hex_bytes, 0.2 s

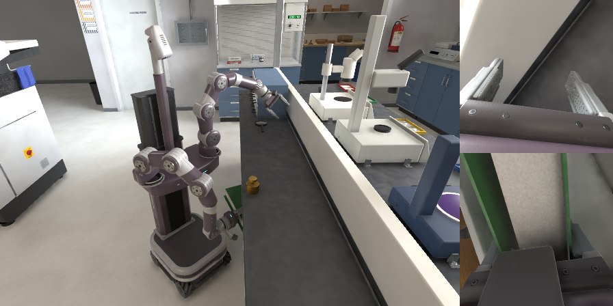R 61 945 1067, 80 0 59, 19 -95 -25, 72. L 304 522 1500, 72 69 -3, -64 65 -40, 94. Camera 1536, -1 48 88, 100 2 0

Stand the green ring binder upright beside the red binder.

78E8C58567526F294A57B800800800800800800000
